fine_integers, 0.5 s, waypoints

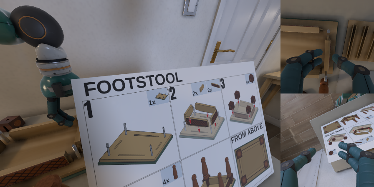R 354 -303 1112, 0 -1 -100, 0 100 -1, 51, tips 0 -35 145, 12 33 146, -12 33 146. L 427 202 856, 1 1 -100, 38 -93 0, 21, tips 0 20 145, 12 -19 147, -12 -19 147. Base. Head 0 28. Camera 199 0 1067, 88 0 -47, 0 -100 0
35416,-30265,111210,19,31407,-79,5126,0,-3502,14543,1151,3334,14641,-1152,3334,14641,42734,20213,85650,-30777,-6020,-144,2122,0,1957,14494,1151,-1879,14653,-1151,-1870,14658,0,0,0,7,4891

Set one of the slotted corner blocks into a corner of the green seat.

35414,-30263,111238,17,31405,-79,5116,0,-3501,14549,1152,3371,14646,-1151,3371,14646,42740,20206,85635,-30775,-6018,-143,12411,0,7325,14616,1151,-6963,14825,-1151,-7065,14776,-6,1,0,14,4885
